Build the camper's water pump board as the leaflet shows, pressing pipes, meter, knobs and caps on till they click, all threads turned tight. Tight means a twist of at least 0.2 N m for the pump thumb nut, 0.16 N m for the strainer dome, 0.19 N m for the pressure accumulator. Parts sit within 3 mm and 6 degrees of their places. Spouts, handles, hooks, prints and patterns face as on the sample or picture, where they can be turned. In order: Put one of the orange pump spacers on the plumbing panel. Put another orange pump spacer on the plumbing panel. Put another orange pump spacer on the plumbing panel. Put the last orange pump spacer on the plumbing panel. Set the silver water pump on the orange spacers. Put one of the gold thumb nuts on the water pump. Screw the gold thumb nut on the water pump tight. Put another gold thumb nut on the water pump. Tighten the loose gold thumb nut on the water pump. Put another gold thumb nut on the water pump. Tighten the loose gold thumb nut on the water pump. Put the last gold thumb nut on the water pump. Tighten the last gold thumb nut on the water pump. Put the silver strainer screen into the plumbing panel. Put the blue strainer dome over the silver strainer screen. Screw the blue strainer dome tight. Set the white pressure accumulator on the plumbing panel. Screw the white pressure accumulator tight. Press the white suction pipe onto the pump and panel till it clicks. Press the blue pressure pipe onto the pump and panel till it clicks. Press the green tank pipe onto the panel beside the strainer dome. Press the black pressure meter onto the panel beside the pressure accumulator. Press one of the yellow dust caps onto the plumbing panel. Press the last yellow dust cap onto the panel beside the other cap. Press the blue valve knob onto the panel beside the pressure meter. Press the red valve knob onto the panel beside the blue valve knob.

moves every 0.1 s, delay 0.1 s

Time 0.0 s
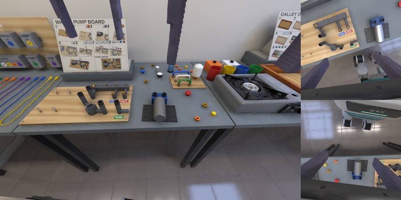C544 R526515286500600500401500515128e586469245 L463520337500600500599500485128e421475279 E508544

hold
R500498500 L500498500
R500492500e500492500 L500492500e500492500
R500484500e500483500 L500485500e500483500
R500478500e500479500 L500478500e500479500
R500475500e499479500 L500474500e502479500
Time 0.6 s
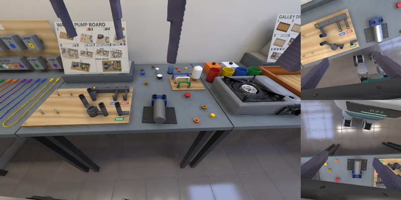C544 R526515286500600500401500515128e585470245 L463520337500600500599500485128e421476279 E508544

R500476500e499479500 L500476500e502479500
R500479500e500480500 L500480500e500480500
R500480500e500480500 L500480500e500480500
R500481500e500480500 L500480500e500480500
R500481500e500480500 L500480500e500480500
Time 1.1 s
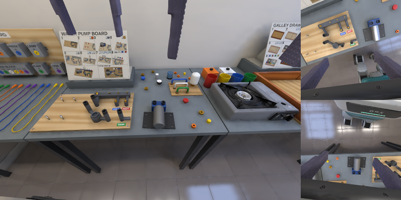C544 R526514286500600500401500515128e585470245 L463518337500600500599500485128e422476279 E508544

R500481500e500480500 L500481500e499480500
R500484500e501480500 L500484500e498480500
R500490500e502484500 L500490500e497484500
L500497500
hold
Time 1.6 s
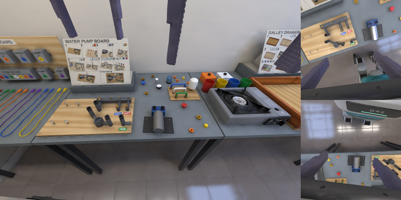C544 R526516286500600500401500515128e585469245 L463520337500600500599500485128e421475279 E508544

hold
hold
hold
R510508502501500500500 L491507496e485506501
R522518505503500500500 L480515492e468514501
R534528508504500499500 L468523487e455519496
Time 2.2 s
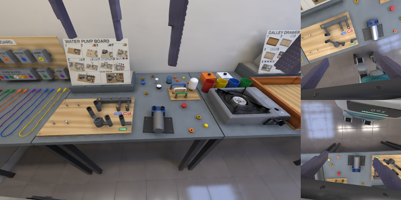C544 R527517286500600501401500515128e587469245 L462521336500600500599500485128e418476279 E508544

R544535510505500499500 L460530483e447525493
R547539511505500499500e546528496 L456532482e448528488
R548539512506500499500e545534497 L456533482e453530484
R548539512506500499500e541533490 L456534481e455537485
R548538511506500498500e536533486 L455533481
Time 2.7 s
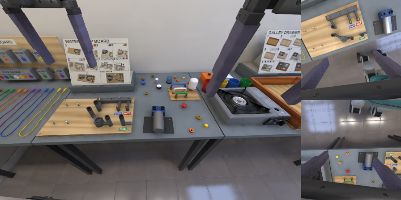C544 R551536292501599510401499515128e610482241 L440538327500600501599500485128e391490273 E508544

R547538510506500498500e533535484 L455533481
R548539511505500499500e531537482 L456533481e468547480
R548539511506500499500 L456533481
R547538511506500498500e526548482 L457533482
R547538511506501498500 L466526485
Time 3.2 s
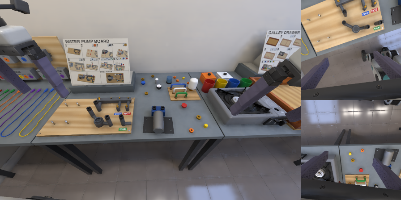C544 R577559298502598521401499514128e629504231 L415557317501600501599499485128e371516262 E508544

R547537511505501498500 L476517490
R539530509504500498500 L488508495
R528521507503500499500
R514510504502500499500
hold
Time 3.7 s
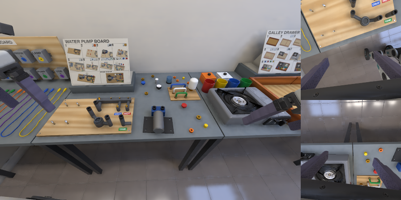C544 R599577303504595530401499514128e637525221 L404565312500600500599500485128e366529255 E508544

R500500500
hold
L500500500
B500500504
B500500511
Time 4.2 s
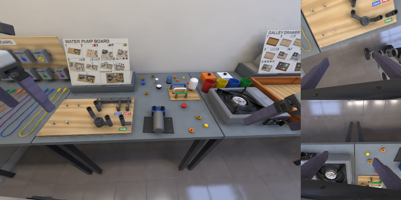C544 R600577303505595530401500514128e637526220 L404565312500600500599500485128e366528255 E508544

B500500519
B500500526
L499500500 B500500533
R499500501 B500500540
B500500547
